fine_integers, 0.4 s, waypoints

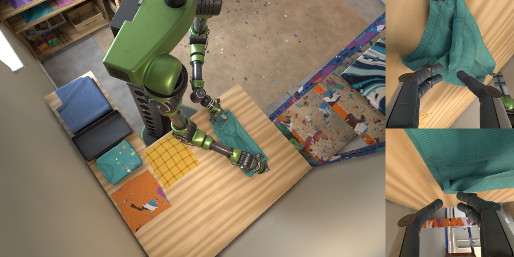R 641 -178 60, 39 52 -76, -81 59 0, 26, tips 0 -22 145, 12 21 147, -12 21 146. L 329 -40 60, 51 -21 -83, 85 -1 53, 26, tips 0 22 146, 12 -22 147, -12 -21 147. Base. Camera 233 -562 1399, -3 30 -95, 94 33 7
64091,-17819,6010,-11180,22080,4120,2593,0,-2198,14541,1152,2111,14657,-1152,2099,14638,32913,-3970,6047,18908,17718,3303,2642,0,2199,14551,1151,-2193,14719,-1151,-2114,14668,0,0,0

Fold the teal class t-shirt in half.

63999,-17855,9009,-11765,23355,3385,2576,0,-2261,14551,1152,2156,14671,-1152,2112,14633,31754,-3670,8885,19782,17653,3120,2610,0,2262,14541,1152,-2091,14709,-1152,-2101,14673,-6,21,2
